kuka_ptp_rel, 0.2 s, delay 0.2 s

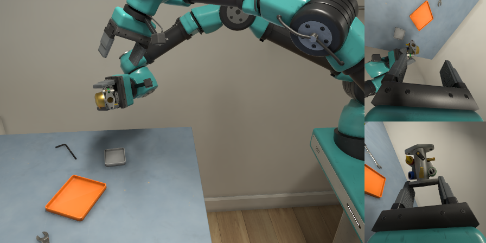R joints 8 57 65 102 65 -28, 838 -144 226, 58 79 22, 11 -35 93, 54. L joints -35 52 56 -40 69 -22, 769 -58 397, 45 13 -88, 80 38 46, 75. Camera 675 836 813, -6 -82 -57, -100 6 1

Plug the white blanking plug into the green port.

R: PTP_REL {A1 -2.61, A2 -0.49, A3 -0.19, A4 -4.88, A5 -9.71, A6 12.61}
R: GRIP(43.8)
L: PTP_REL {A1 0.22, A2 -0.38, A3 -0.40, A4 0.17, A5 0.46, A6 -0.70}
